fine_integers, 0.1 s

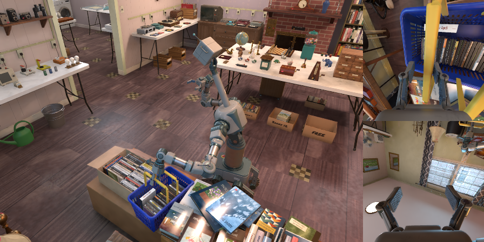R 463 -75 721, 47 88 -2, -86 46 -20, 96. L 416 714 350, 12 35 -93, -30 -88 -37, 42. Base. Camera -206 1708 1637, 32 -76 -56, -92 -39 0
46332,-7545,72127,-9787,13109,6758,9600,41561,71429,34961,-27251,4562,-908,4183,0,0,0

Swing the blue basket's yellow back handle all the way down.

43605,-5258,73268,-10535,12328,8383,9600,42538,74085,33916,-27327,4564,-980,4183,-1,5,3
